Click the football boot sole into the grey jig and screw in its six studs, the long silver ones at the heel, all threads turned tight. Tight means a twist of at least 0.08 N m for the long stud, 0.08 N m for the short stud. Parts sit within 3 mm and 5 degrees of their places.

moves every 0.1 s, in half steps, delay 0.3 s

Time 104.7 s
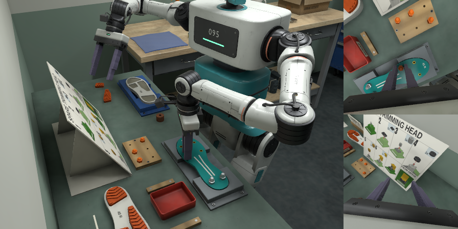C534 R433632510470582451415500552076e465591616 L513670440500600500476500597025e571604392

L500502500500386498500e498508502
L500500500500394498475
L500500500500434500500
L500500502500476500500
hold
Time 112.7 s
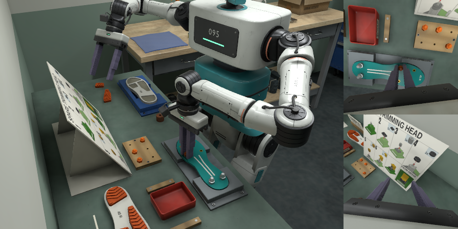C534 R433632510470582451415500552076e465591616 L513670440500600500451500587016e571605393

L500500500500614500500
L500500500500614500500
L500500500500616500500
L500500500500616500500
L500500500500616500500
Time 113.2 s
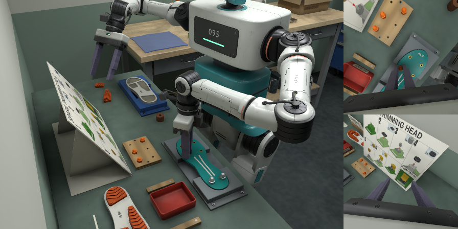C534 R433632510470582451415500552076e465591616 L513670440500600500555500584016e571601392

L500500500500614500500e498484498
L500500500500614500500
L500500500500616500500
L500500500500616500500
L500500500500616500500
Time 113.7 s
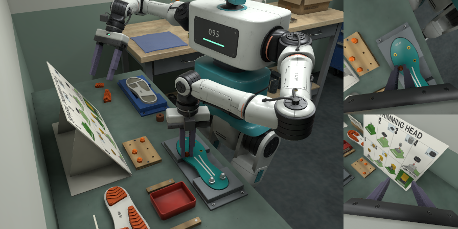C534 R433632510470582451415500552076e465591616 L513670440500600500600500490016e570598392

L500500500500616500500
L500500500500614500500
L500500500500614500500
L500500500500616500500e496488501
L500498500500608500510
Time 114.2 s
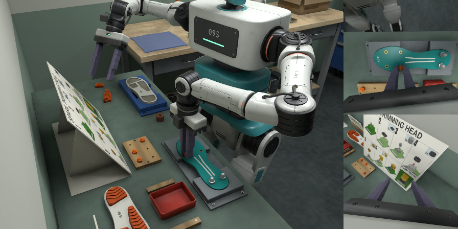C534 R433632510470582451415500552076e465591616 L513670440500600500537500407016e570597392

L500498500500566500509
L500498500500524500500
hold
hold
hold
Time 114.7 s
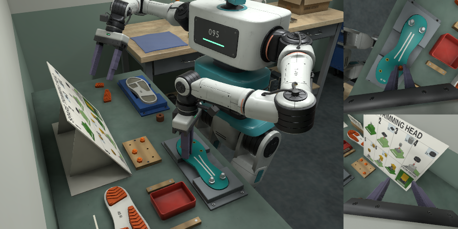C534 R433632510470582451415500552076e465591616 L513670440500600500455500410021e570595392

hold
hold
L500502500500450500500
L500502500500402500500
L500500500500386500500
L500500500500386500500e500500500
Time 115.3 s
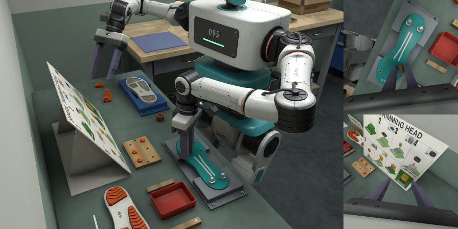C534 R433632510470582451415500552076e465591616 L513670440500600500469500405025e570595392

L500500500500386500500
L500500500500384500500
L500500500500384500500
L500500498500384500500
L500500500500386500500
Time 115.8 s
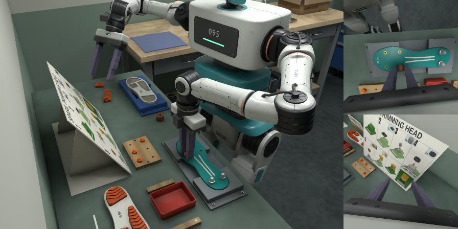C534 R433632510470582451415500552076e465590616 L513670440500600500569500428025e570597392

L500500500500386500500
L500500500500384500500
L500500500500384500500e502506500
L500500500500386502500
L500500500500386502500
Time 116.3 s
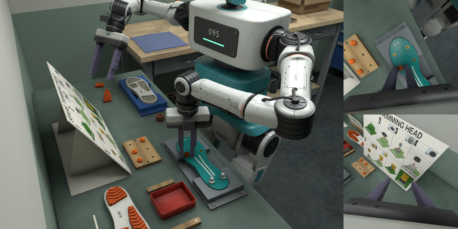C534 R433632510470582451415500552076e465590616 L513670440500600500596500528025e571600392

L500500500500384500500
L500500500500384500500
L500500500500386500500
L500500502500386500500e498508502
L500500500500384500500
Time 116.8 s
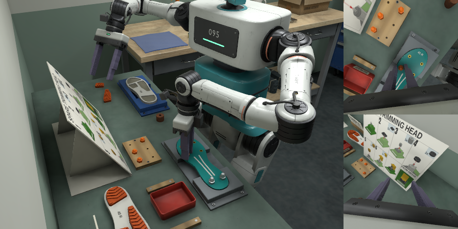C534 R433632510470582451415500552076e465591616 L513670440500600500519500598025e571603392

L500500500500384500500
L500500500500384500500
L500500500500386500500e498506502
L500500500500386500500
L500500500500392500475
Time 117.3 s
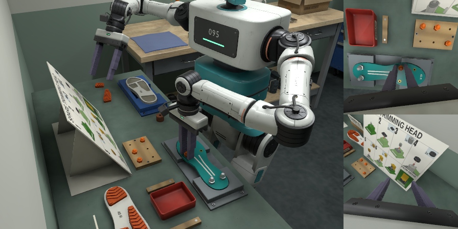C534 R433632510470582451415500552076e465591616 L513670440500600500422500562025e572606393

L500500500500432500500
L500500500
hold
L500502500500508498500
L500502500500546498500
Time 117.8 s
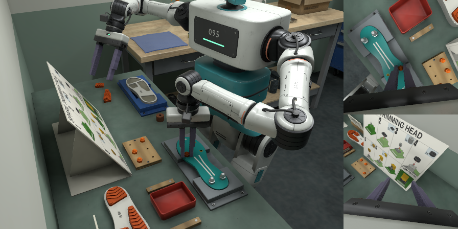C534 R433632510470582451415500552076e465591616 L513670440499600500400499494016e572608393

L500502500500586500500
L500502500500604500500
L500502500500608500500
L500500500500608500500
L500500500500608500500
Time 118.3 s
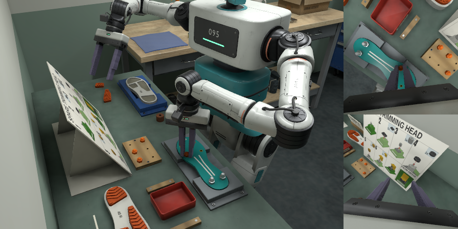C534 R433632510470582451415500552076e465591616 L513670440500600500411500546016e571607393

L502500500500608500500e498484498
L502500500500608500500
L502500500500608500500
L502500500500608500500
L502500500500608500500
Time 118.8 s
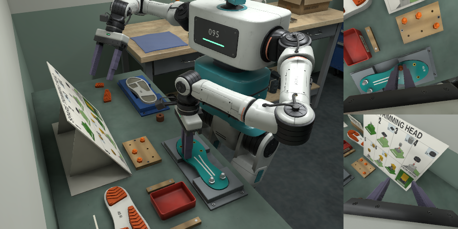C534 R433632510470582451415500552076e465591616 L513670440500600500483500599016e571604392

L502500500500608500500
L502500500498608500500e498486498
L502500498498608500500
L502500498500608500500
L502500498500606500500
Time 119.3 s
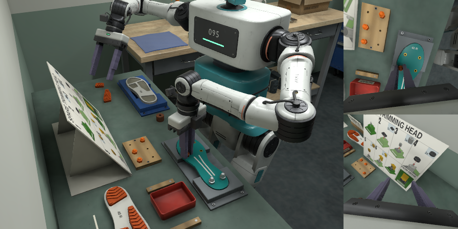C534 R433632510470582451415500552076e465591616 L513670440500600500582500558016e571601392

L500500498498606500500
L500500498498608500500
L500500498500608500500
L500500498500608500500e494486501
L500500498498608500500
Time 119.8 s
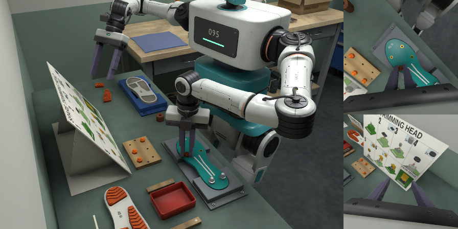C534 R433632510470582451415500552076e465591616 L513670440500600500592500461016e571599392

L500500498498600500500
L500500498500564500500
hold
hold
hold
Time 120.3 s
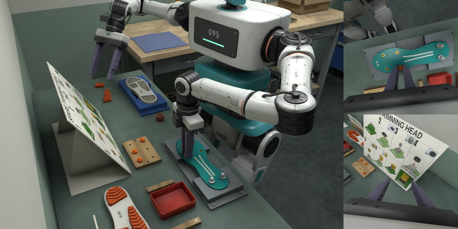C534 R433632510470582451415500552076e465591616 L513670440500600501530500405016e570596392

L502500500498504500510
L502500500498504500509
hold
hold
L502500500500502500500
L500500500
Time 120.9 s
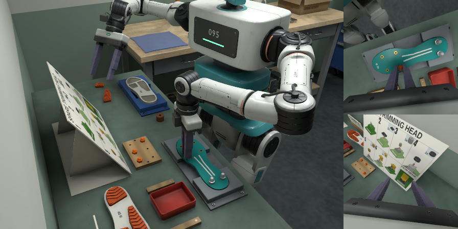C534 R433632510470582451415500552076e465591616 L513670440500600500528500404016e570596392

L498490500500494500500
L498472500500480500500
L488462509500454500505
L469466519500426500500
L450476532500406500500
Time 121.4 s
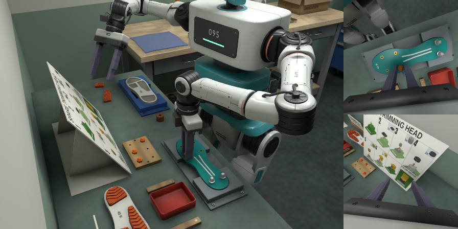C534 R433632510470582451415500552076e465591616 L513668440500600500531500405025e570595392

L436490541500396500500e427494533
L429498547500390500500
L429500547500390500500
L429502547500390502500
L428502545500390502500
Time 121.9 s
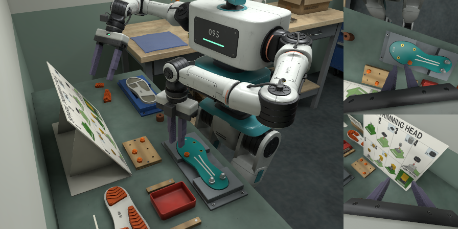C534 R433632510470582451415500552076e465591616 L501662448500600500590500456025e554593399

L426500545500390502500
L427500547500388502500
L439506540500408502500
L462516523498444502500
L481518508498472502500
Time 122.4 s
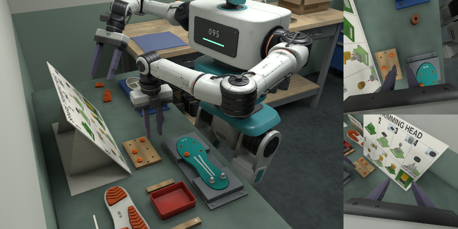C534 R433632510470582451415499552076e465591616 L481662460501600500583499556030e536595413

hold
L498502500
hold
hold
L500516500
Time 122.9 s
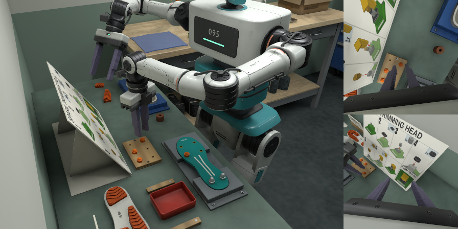C534 R433632510470582451415500552076e465590616 L474665465501600500556500583030e532596418

L500532500500500502500
L500534500
L500528500
L500524500
L498518500500500500470
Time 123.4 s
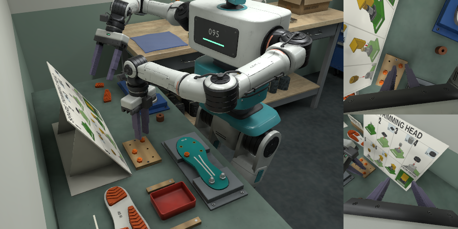C534 R433632510470582451415500552076e465590616 L474670465500600500556500583030e533599418

L500510500
hold
L500500500
hold
hold
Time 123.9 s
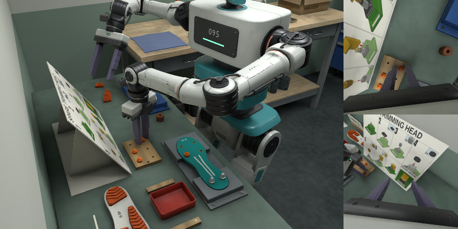C534 R433632510470582451415500552076e465590616 L474674465500600500556500583030e533601419

hold
hold
L500482500500492500500
L500462500500484500500
L503446497500476500500
L509442496500466500500
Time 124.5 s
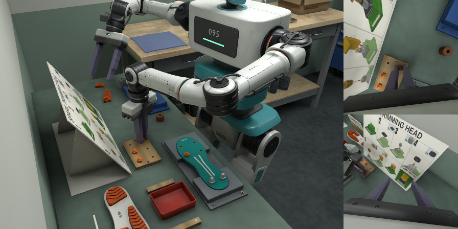C534 R433632510470582451415500552076e465590616 L474672465500600500554500584016e533600419

L526456490502438500500
L547474483502412498500
L562490476500398498500
L568498474500392498500
L570500474500388498500
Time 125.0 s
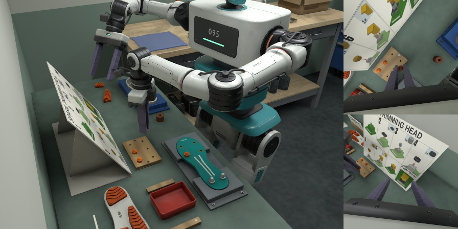C534 R433632510470582451415500552076e465590616 L480660463499600500508500600016e536595413

L572500473500388498500
L572502473500390498500
L568502474502392498500
L558500477502408498500
L545500482500428498500
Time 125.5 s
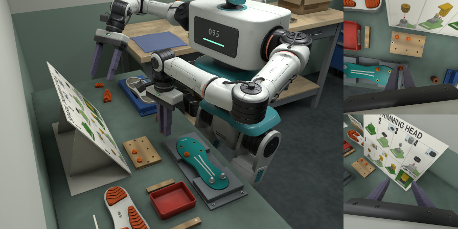C534 R433632510470582451415500552076e465590616 L499660456499600499418500558016e550597401

L524500490500460498500e518496490
L508500498500486498500e503494497
Le498498500
hold
L500506500
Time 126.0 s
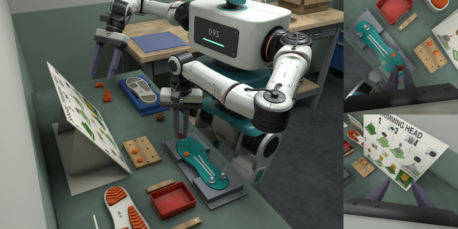C534 R433632510470582451415500552076e465591616 L509660452500600500400500507016e559598397

L500528500
L502548500
L500542500500500502500
L500524500
L500514500
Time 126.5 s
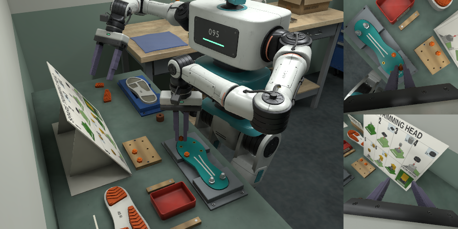C534 R433632510470582451415500552076e465591616 L509665452501600500400501507016e559601397

L500512500
L500508502
hold
hold
L500506502502550500500
